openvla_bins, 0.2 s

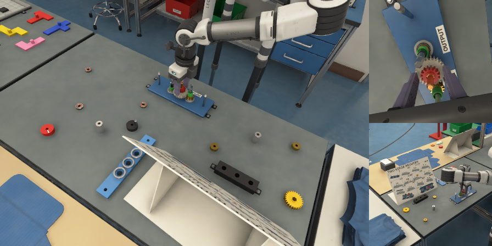R -11 -132 877, -9 61 79, 60 -60 53, 44. Base. Camera 662, 9 -61 -79

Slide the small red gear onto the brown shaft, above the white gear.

128 128 128 128 128 128 104 128 128 128
